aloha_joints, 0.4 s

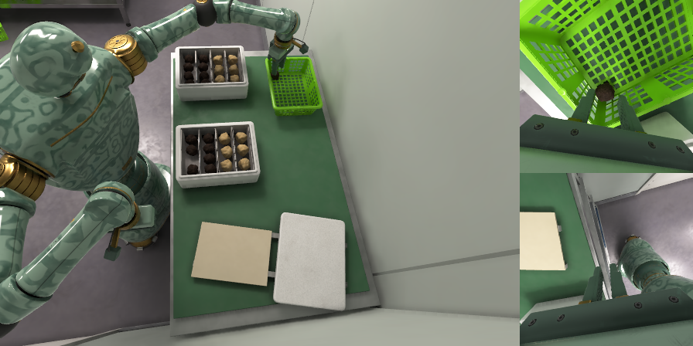R joints 121 51 -82 122 -115 127 88, 427 -205 159, 1 0 -100, -87 -50 -1, 14. L joints 115 70 -96 64 131 -117 19, 528 582 73, 1 0 -100, -24 -97 0, 41. Torso joints 204. Base. Camera 720 -266 921, -8 41 -91, 92 38 9
[2.011, 1.218, -1.670, 1.120, 2.283, -2.039, 0.337, 0.37, 2.117, 0.892, -1.432, 2.122, -2.010, 2.218, 1.537, 0.13, 0.204, 0.000, 0.000, 0.000]

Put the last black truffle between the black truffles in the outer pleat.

[1.933, 1.230, -1.664, 1.135, 2.230, -1.928, 0.287, 0.37, 2.117, 0.892, -1.432, 2.122, -2.010, 2.218, 1.537, 0.13, 0.204, 0.000, 0.000, 0.000]
